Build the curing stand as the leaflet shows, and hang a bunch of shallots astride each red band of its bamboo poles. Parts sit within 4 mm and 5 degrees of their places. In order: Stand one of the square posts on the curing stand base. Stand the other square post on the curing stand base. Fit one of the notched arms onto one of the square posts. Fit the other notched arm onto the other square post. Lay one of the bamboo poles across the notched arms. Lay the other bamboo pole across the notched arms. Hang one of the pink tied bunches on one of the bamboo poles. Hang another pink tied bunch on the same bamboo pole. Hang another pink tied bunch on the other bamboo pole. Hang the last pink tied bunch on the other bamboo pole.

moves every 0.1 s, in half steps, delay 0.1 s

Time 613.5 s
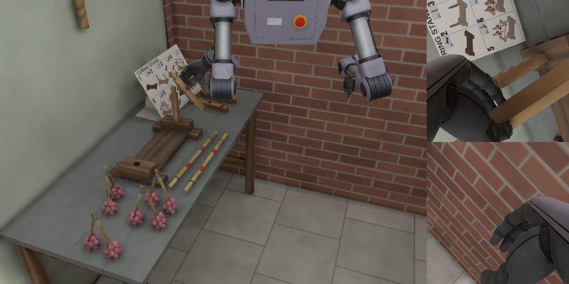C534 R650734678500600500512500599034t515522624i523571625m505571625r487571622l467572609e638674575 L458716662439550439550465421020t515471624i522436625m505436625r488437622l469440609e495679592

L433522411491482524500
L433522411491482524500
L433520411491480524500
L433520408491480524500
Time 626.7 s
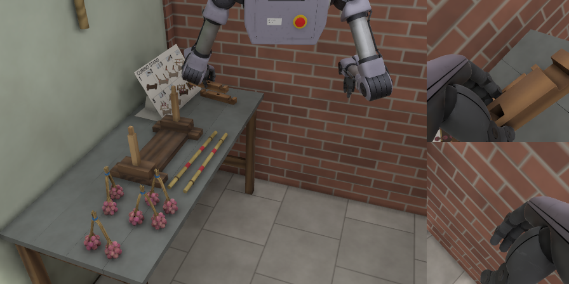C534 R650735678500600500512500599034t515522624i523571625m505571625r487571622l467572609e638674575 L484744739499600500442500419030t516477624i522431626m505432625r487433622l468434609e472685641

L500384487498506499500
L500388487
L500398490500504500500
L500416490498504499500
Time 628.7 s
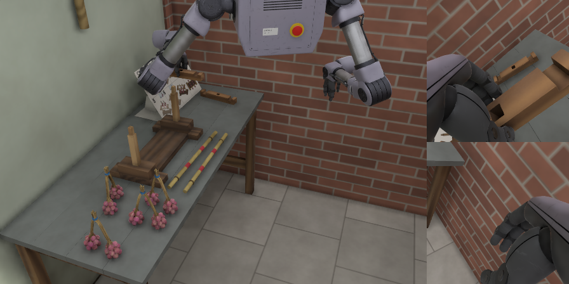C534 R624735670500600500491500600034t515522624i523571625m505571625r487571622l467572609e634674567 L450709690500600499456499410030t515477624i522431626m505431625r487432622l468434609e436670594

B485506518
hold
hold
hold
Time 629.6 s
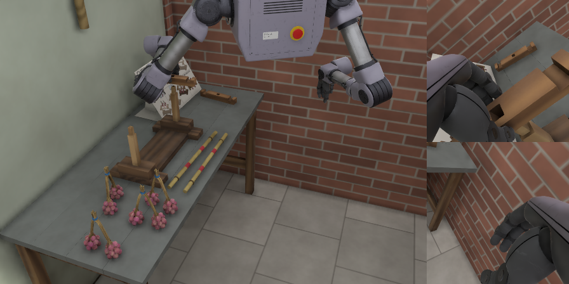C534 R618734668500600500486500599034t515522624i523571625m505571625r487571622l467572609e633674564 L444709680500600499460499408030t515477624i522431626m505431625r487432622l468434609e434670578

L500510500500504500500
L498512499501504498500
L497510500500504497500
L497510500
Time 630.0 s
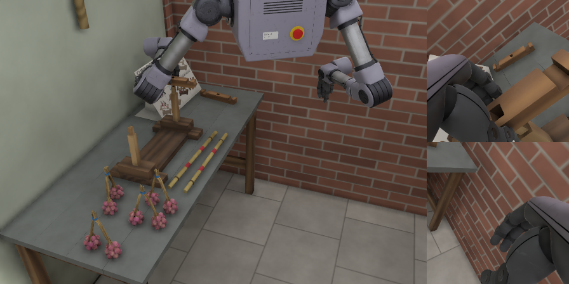C534 R618734668500600500486500599034t515522624i523571625m505571625r487571622l467572609e633674564 L444711679501600500458500409030t515477624i522431626m505431625r487432622l468434609e435671578

L500510500500502500500
L500512500
L500512500500502500500
L500512500
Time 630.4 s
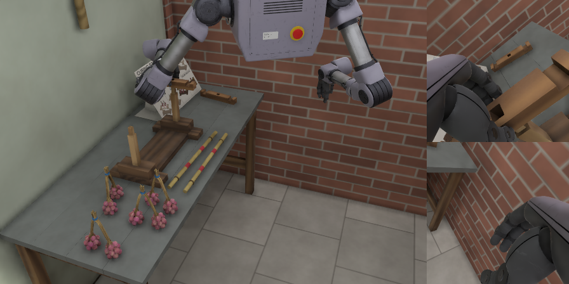C534 R618735668500600500486500599034t515522624i523571625m505571625r487571622l467572609e633674564 L444713679501600499457500410030t515477624i522431626m505431625r487432622l468434609e435671578

L500510500
L500512500
L500512500
L500510500
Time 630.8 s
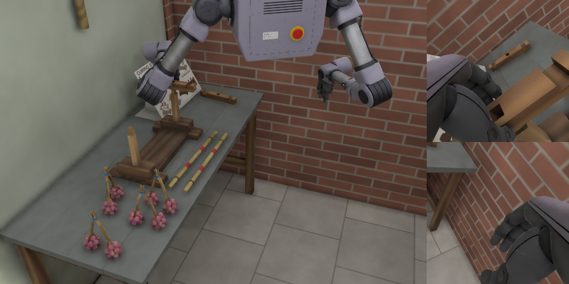C534 R618734668500600500486500599034t515522624i523571625m505571625r487571622l467572609e633674564 L444716679501600499457500410030t515477624i522431626m505431625r487432622l468434609e437673578

L500510500
L500510500
L500512500
L500512500
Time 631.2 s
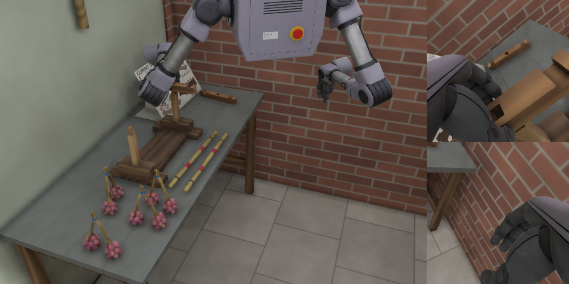C534 R618734668500600500486500599034t515522624i523571625m505571625r487571622l467572609e633674564 L444719679501600499456500410030t515477624i522431626m505431625r487432622l468434609e439674578

L500512500
L499510502
L499510502
L500510500
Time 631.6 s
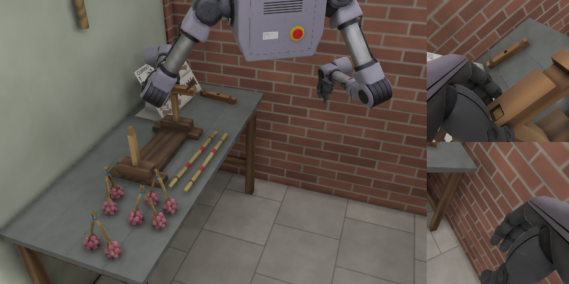C534 R618734668500600500486500599034t515522624i523571625m505571625r487571622l467572609e633674564 L444721679501600499456500410030t515477624i522431626m505431625r487432622l468434609e440675578

L500512500
L500512500
hold
hold
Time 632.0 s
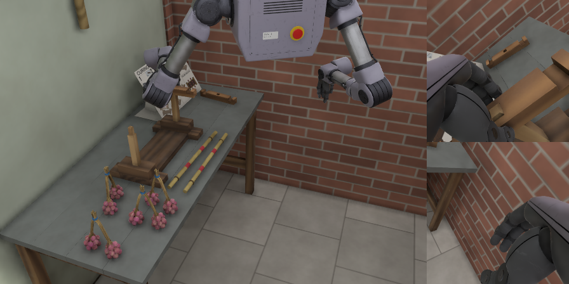C534 R618735668500600500486500599034t515522624i523571625m505571625r487571622l467572609e633674564 L444723680501600499457500410030t515476624i522431626m505432625r487432622l468434609e442676579

hold
L500506497t500485497i500509498m500504499r500502499l500501500
Lt500500501i500501500m500501500r500501500l500500501
Lt500501500i500499500m500499500r500499500l500499500
L501506498
Lt500499499i500499500m500498500r500498500l500498499
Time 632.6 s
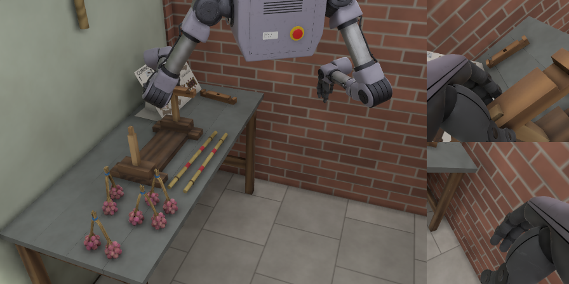C534 R618735668500600500486500599034t515522624i523571625m505571625r487571622l467572609e633674564 L444723679501600499457500410034t515479625i523430626m505431625r487432622l468433610e442676579

L500496500t500500499i500499500r500498500
L500472500t500504500i500495500m500495500r500495500l499495500
L500442500t500508500i501491500m500492500r499492500l498490500
L498424499t500508500i501491500m500491500r499490500l498490500
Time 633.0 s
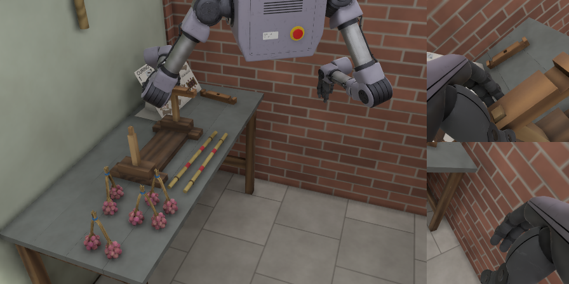C534 R618734668500600500486500599034t515522624i523571625m505571625r487571622l467572609e633674564 L444718679501600499457500410043t515483624i523424626m505425625r487426622l467427609e439674578

L498422499t500505500i500495500l498493500
L500432500t500501500l499496500
L500448500r500499500
L500472500
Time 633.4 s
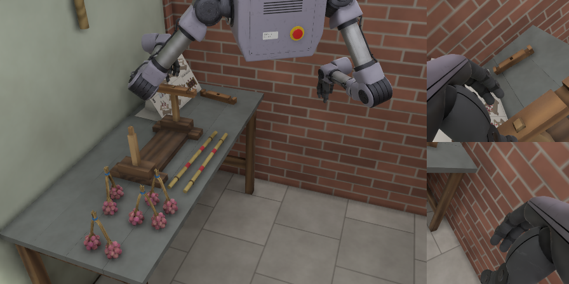C534 R618735668500600500486500599034t515522624i523571625m505571625r487571622l467572609e633674564 L444705679501600499457500410053t515487624i524419626m505419625r486419622l465420609e430667578

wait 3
L500500500
hold
hold
L502500501
hold
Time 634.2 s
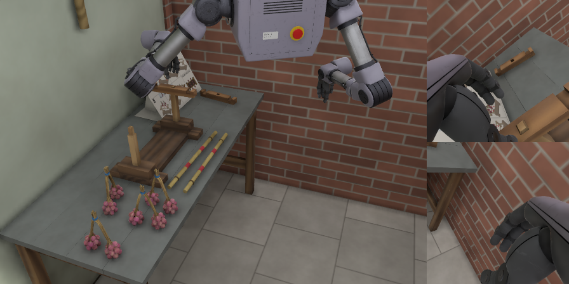C534 R618734668500600500486500599034t515522624i523571625m505571625r487571622l467572609e633674564 L444703679501600499457500410053t515487624i524419626m505419625r486419622l465419609e427664578

hold
hold
B501499499
B506497496
B516493491
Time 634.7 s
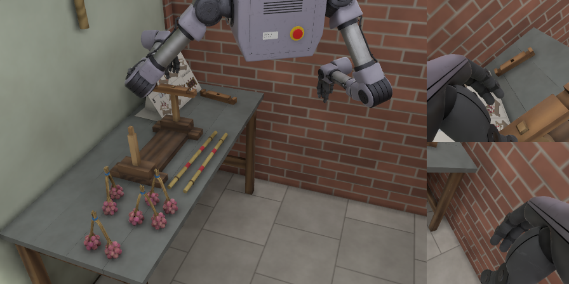C534 R618735668500600500486500599034t515522624i523571625m505571625r487571622l467572609e633674564 L444703679501600499456500410053t515487624i524419626m505419625r486419622l465419609e428665578

B528488484
L501498506 B540483477
B548479471
B555475467
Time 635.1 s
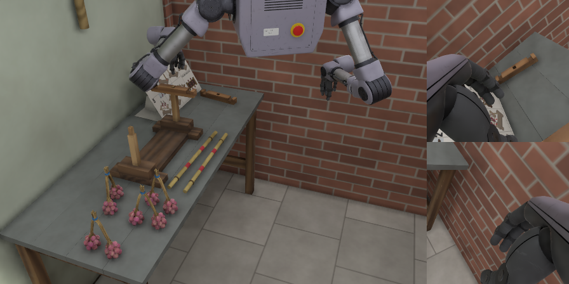C534 R625735675500600500490500600034t515522624i523571625m505571625r487571622l467572609e635674571 L451703694501600499453500412053t515487624i524419626m505419625r486419622l465419609e431664594

B559473465
B562471463
B561472464
B558474466
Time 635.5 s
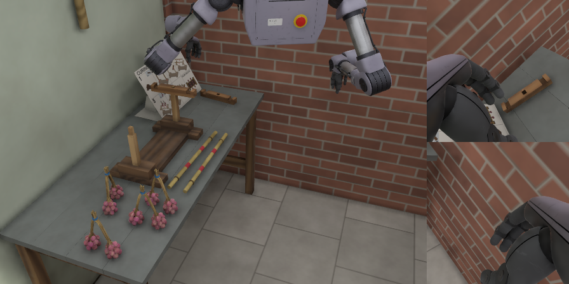C534 R641734692500600500500500600034t515522624i523571625m505571625r487571622l467572609e641674588 L470703729501600499444500417053t515487624i524419626m505419625r486419622l465419609e440665630

B552477469
B544480473
B535484478
B525489485
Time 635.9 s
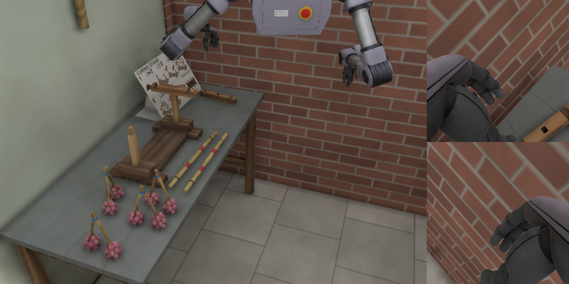C534 R658734707500600500509500600034t515522624i523571625m505571625r487571622l467572609e648674602 L491703758501600499437500422053t515487624i524419626m505419625r486419622l465419609e452665663

B513494492
hold
hold
hold
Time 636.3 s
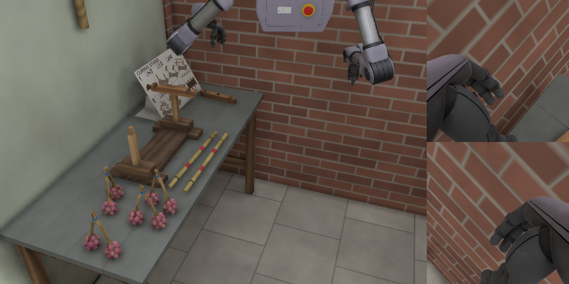C534 R663734710500600500512500599034t515522624i523571625m505571625r487571622l467572609e651674606 L498703767501600499435500424053t515487624i524419626m505419625r486419622l465419609e456665673

hold
hold
hold
L500504500
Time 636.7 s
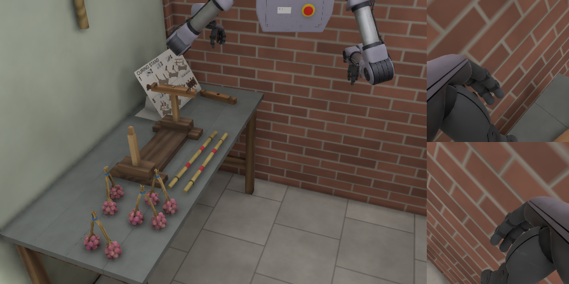C534 R663734710500600500512500599034t515522624i523571625m505571625r487571622l467572609e651674606 L498703766501600499435500424053t515487624i524419626m505419625r486419622l465419609e456664673

L498530499500498500500
L498562499500496500500
L498592496500494500500
L498606496502494501500
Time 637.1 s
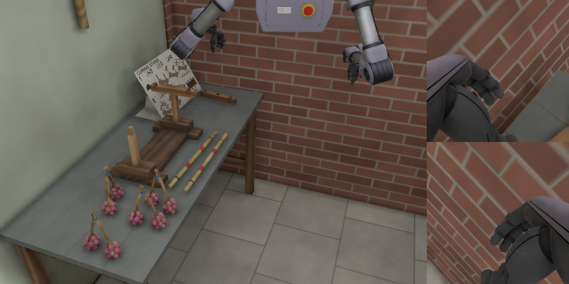C534 R663734710500600500512500599034t515522624i523571625m505571625r487571622l467572609e651674606 L497714766501600499436500423053t515487624i524419626m505419625r486419622l465419609e463672670

L497614495502494501500
L498614496502492501500
L498614496502492501500
L498616496502492501500
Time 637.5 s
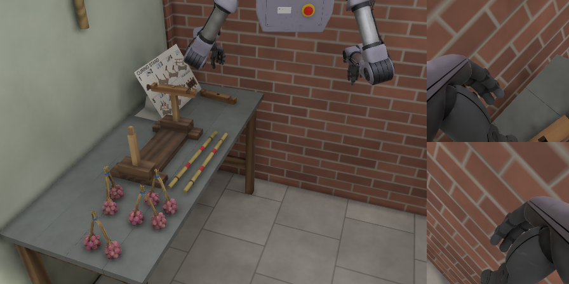C534 R663734710500600500512500599034t515522624i523571625m505571625r487571622l467572609e651674606 L497734766501600500440500420053t515487624i524419626m505419625r486419622l465419609e474679667

L498606496502494501500
L497588497502494501500
L497570497
L498550499502496501500
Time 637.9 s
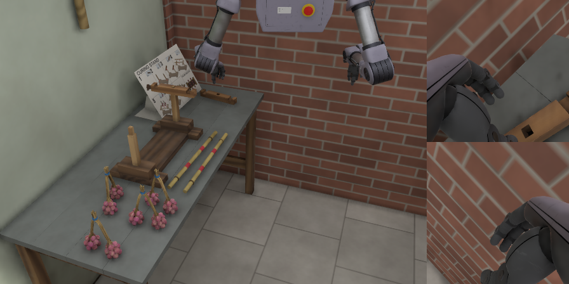C534 R663734710500600500512500599034t515522624i523571625m505571625r487571622l467572609e651674606 L496756765501600500444500417053t515487624i524419626m505419625r486419622l465419609e486685669

L500526500
L500508500
hold
hold
hold
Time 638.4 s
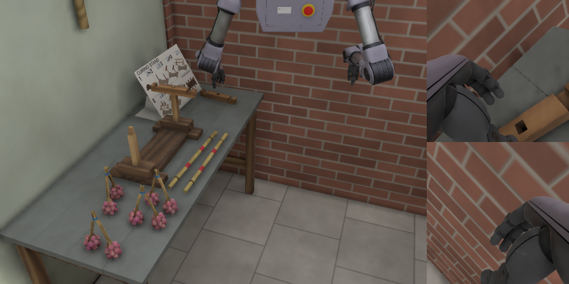C534 R663735710500600500512500599034t515522624i523571625m505571625r487571622l467572609e651674606 L496760765500600501445501417053t515487624i524419626m505419625r486419622l465419609e488686669

hold
L498500499
L497500497
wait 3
L500528503499500502500
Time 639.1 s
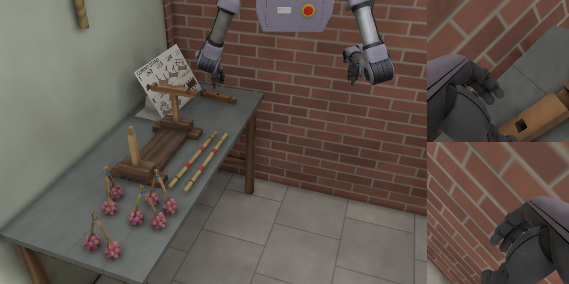C534 R663735710500600500512500599034t515522624i523571625m505571625r487571622l467572609e651674606 L496760765500600501445501417053t515487624i524419626m505419625r486419622l465419609e487686669

L502556504
L503572505
L502568504
L499556502500500500500
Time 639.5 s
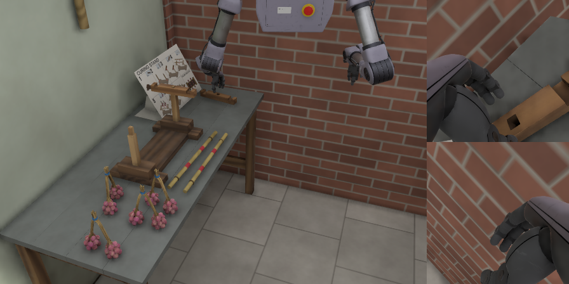C534 R663734710500600500512500599034t515522624i523571625m505571625r487571622l467572609e651674606 L496769765500600500444500417053t515487624i524419626m505419625r486419622l465419609e491687674

L501544498
L501526498
hold
hold
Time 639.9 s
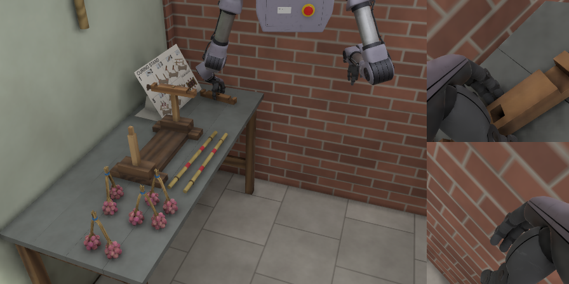C534 R663734710500600500512500599034t515522624i523571625m505571625r487571622l467572609e651674606 L496779765500600500444500417053t515487624i524419626m505419625r486419622l465419609e495687680

hold
Lt500498500i500502500m500502500r500502500l501503500
Lt500494500i500505500m500506500r500505500l501506500
Lt500491500i499508500m500509500r501508500l502509500
Lt500490500i499510500m500510500r501510500l502510500
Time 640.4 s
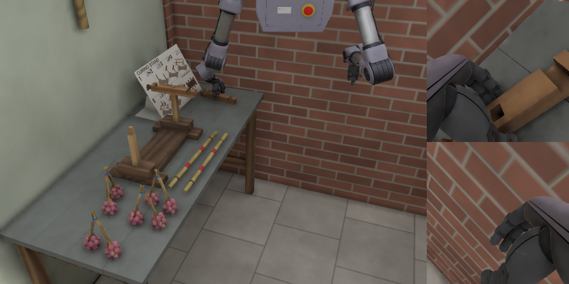C534 R663735710500600500512500599034t515522624i523571625m505571625r487571622l467572609e651674606 L496779765500600500444500417045t515483624i523423626m505423626r487423622l466424609e495687680

Lt500489500m500510500r501511500l501505500
Lt500495500i499507499m500506499r500505500l501505500
Lt500496499i500505499m500502499r500501500l501505500
Lt501483495i499509497m500503498r500503499l501504500
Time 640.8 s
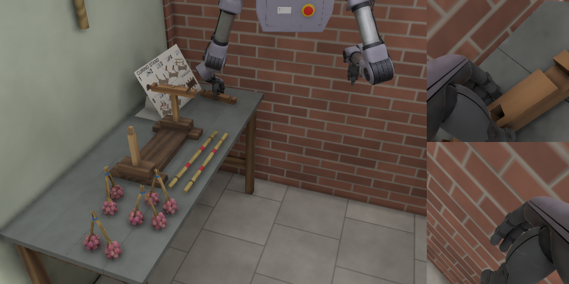C534 R663734710500600500512500599034t515522624i523571625m505571625r487571622l467572609e651674606 L496779765500600500444500417033t515479625i522431626m505431626r487431622l468433609e495687680

Lt503472491i499514496m500506498l500501500
Lt503470490i499515496m500507498r500504499l500501500
L500494500t503470490i499517495m500509497
L500468503500502500500
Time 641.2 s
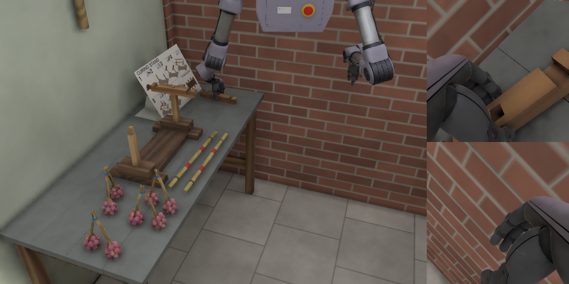C534 R663734710500600500512500599034t515522624i523571625m505571625r487571622l467572609e651674606 L496778765500600500444500417031t516476624i522431626m505431625r487432622l468433609e495687679

L500438503t502471490l500502500
L502408510500508500500
L506392515500516500500
L509382523500524500500
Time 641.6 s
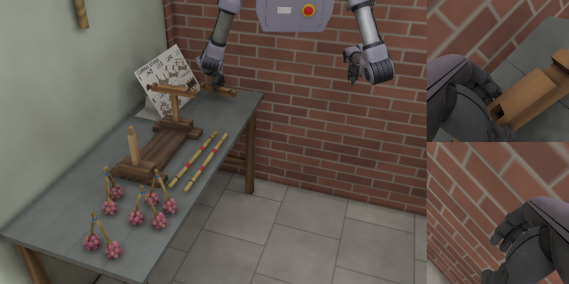C534 R663735710500600500512500599034t515522624i523571625m505571625r487571622l467572609e651674606 L497765766500600500441500419030t516476624i522431625m505431625r487432622l468434610e491687674

L511386527498528499500
L513384529498530499500
L511384530498530499500
L513384529498530499500
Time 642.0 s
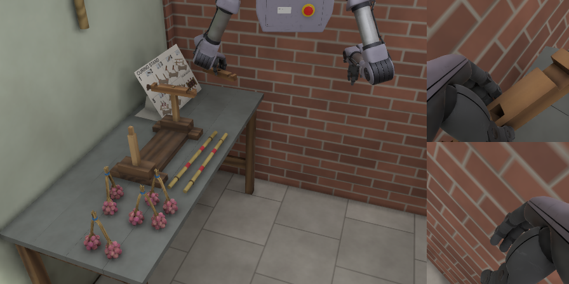C534 R663734710500600500512500599034t515522624i523571625m505571625r487571622l467572609e651674606 L499738772499600500425499434030t516476624i522431625m505431625r487432622l468434610e481682678

L513386529500528500500
L513386529500528500500
L511388527498530499500
L511392527498528499500
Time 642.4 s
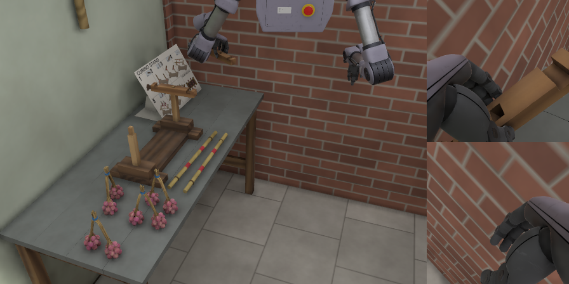C534 R663735710500600500512500599034t515522624i523571625m505571625r487571622l467572609e651674606 L502715777499600500413499450030t516476624i522431625m505431625r487432622l468434610e476677688

L510406526500524497500
L508426519500518497500
L505448512500514500500
L502472507
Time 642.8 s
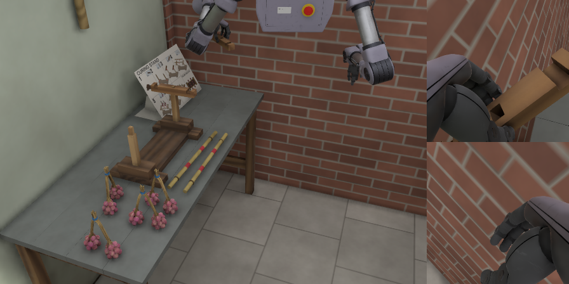C534 R663734710500600500512500599034t515522624i523571625m505571625r487571622l467572609e651674606 L503701781499600500408499462030t516476624i522431625m505431625r487432622l468434610e474674696

hold
L502498501498500499500
hold
hold
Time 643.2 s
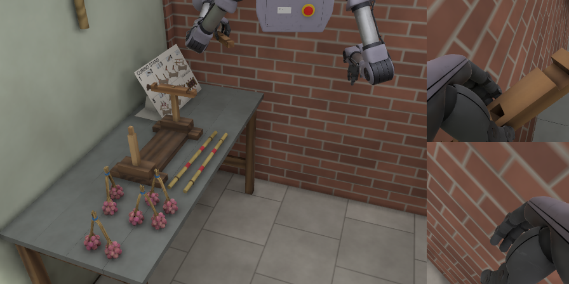C534 R663735710500600500512500599034t515522624i523571625m505571625r487571622l467572609e651674606 L504698781499600500407499464030t516476624i522431625m505431625r487432622l468434610e474673699

B499500501
B495502505
B488506513
L497500497 B479511524
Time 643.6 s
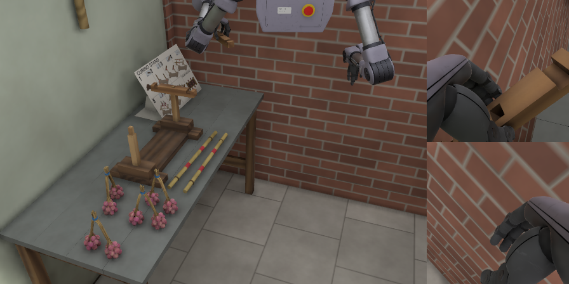C534 R662734710500600500510500599034t515522624i523571625m505571625r487571622l467572609e650674606 L501698779500600500407499462030t516476624i522431625m505431625r487432622l468434610e473673695

B471515534
B462519543
Lt501471490l500502499 B455522551
B448524559
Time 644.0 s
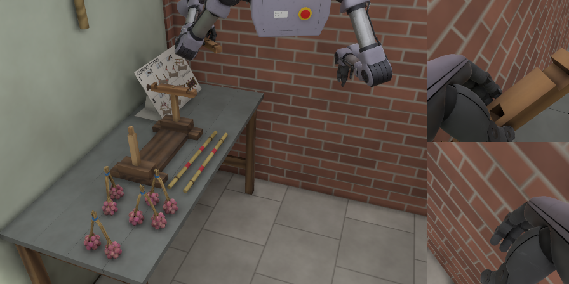C534 R648734707500600500501500600034t515522624i523571625m505571625r487571622l467572609e648674603 L481698760500600500411499454030t516476624i522431625m505431625r487432622l468434609e463673678

B444526565
Ll499501500 B438528571
B436529573
B433530576
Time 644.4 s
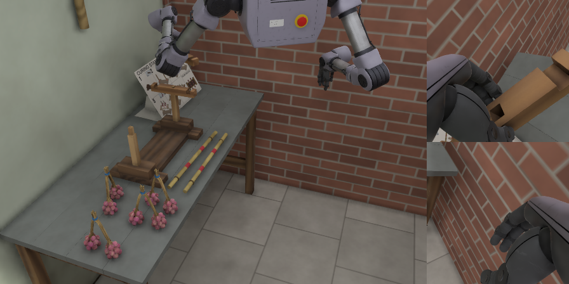C534 R622735697500600500482500598034t515522624i523571625m505571625r487571622l467572609e642674596 L449698718500600499422499438030t515476624i522431625m505431625r487432622l468433609e447673636

B433530576
B435529574
B436529572
B441527568
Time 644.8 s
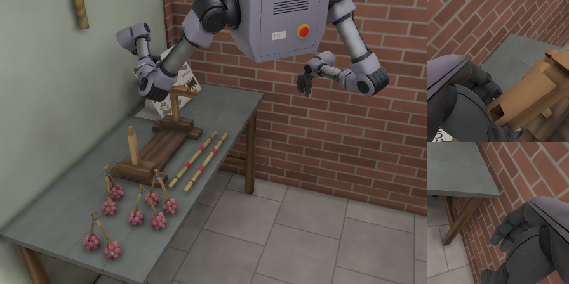C534 R594735678500600500459500591034t515522624i523571625m505571625r487571622l467572609e637674583 L420698656500600499439499421030t515476624i522431625m505431625r487432622l468433609e438673570

B445525563
B450523557
B457520549
B465517541
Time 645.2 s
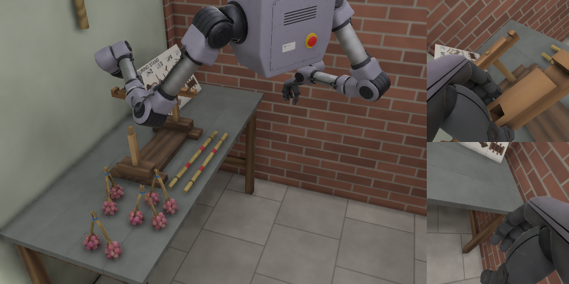C534 R578735661500600500444501583034t515522624i523571625m505571625r487571622l467572609e636674575 L410699611500600499453499412030t515476624i522431625m505431625r487432622l468433609e442673529

B473514532
B481510522
B491505511
hold
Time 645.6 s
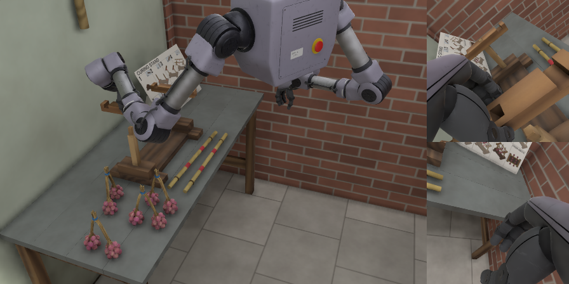C534 R571735653500600500439500579034t515522624i523571625m505571625r487571622l467572609e636674571 L408699591500600499459499409030t515476624i522431625m505431625r487432622l468433609e446673512

L499498504
hold
Ll499501500
Ll499501500
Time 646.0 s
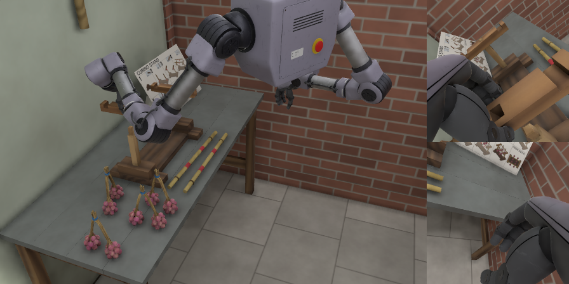C534 R571734654500600500439500579034t515522624i523571625m505571625r487571622l467572609e636674572 L408698592500600499459499409030t515476624i522431625m505431625r487432622l468433609e445673513

Ll499502500
Ll499502500
Ll499502500
Ll499502500
Li499516496l499502500
L500504500l499502500
L501524498l499502500
L503544497r500504499l499502500
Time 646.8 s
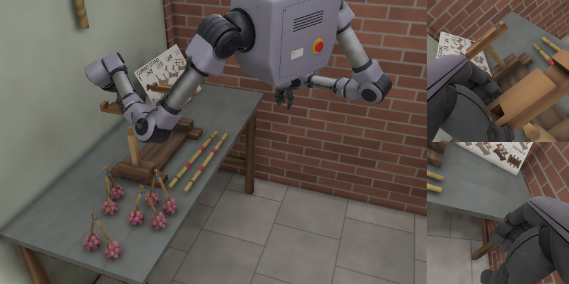C534 R571735654500600500439500579034t515522624i523571625m505571625r487571622l467572609e636674572 L408699592500600499459499409030t515476624i522431626m505431625r487432622l468433609e446673513

L503550497503498500500l499502500
L503538497l499502500
L501520498l499502500
L500506500l499502500
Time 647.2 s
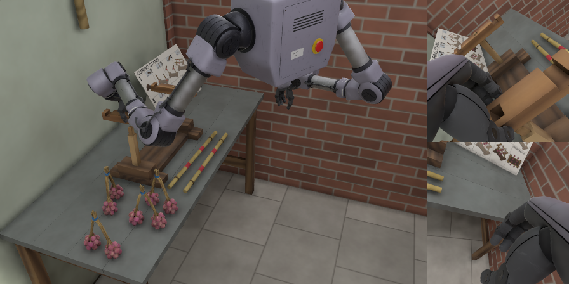C534 R571735654500600500439500579034t515522624i523571625m505571625r487571622l467572609e636674572 L408708591500600500460500408030t515476624i522431626m505431625r487432622l468433609e449675512

Ll499502499
Ll499503499
L500500500l499502500
L500504500499502502500l499501500
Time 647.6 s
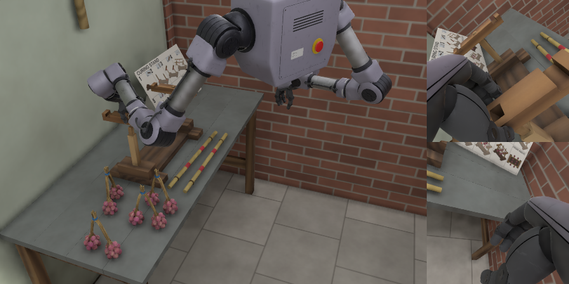C534 R571735654500600500439500579034t515522624i523571625m505571625r487571622l467572609e636674572 L408708591500600500460500408030t515476624i522431626m505431625r487432622l468434609e449676512

L499510502l499501500
L499512502498502499500l499502500
L499512502498504499500l499502500
L500510500l499502500
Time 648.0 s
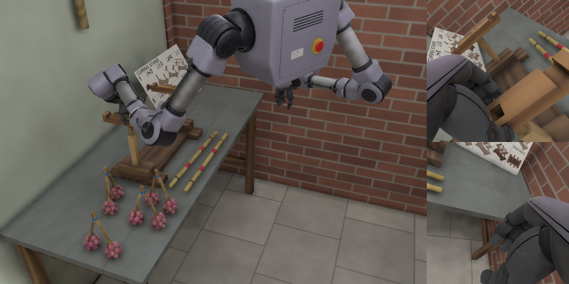C534 R571734654500600500439500579034t515522624i523571625m505571625r487571622l467572609e636674572 L408711592500600499458499409030t515476624i522431626m505431625r487432622l468433609e450676514

L500510500499502502500l499502500
L500512500l499502500
L500512500l499502500
L500510500l499502500
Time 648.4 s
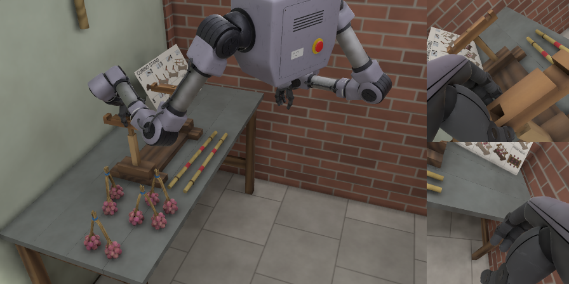C534 R571734654500600500439500579034t515522624i523571625m505571625r487571622l467572609e636674572 L408713592500600499457499410030t515476624i522431626m505431625r487432622l468433609e451677515

L500510500l499502500
L500512500l499502500
L500512500l499502500
L500512500l499502499
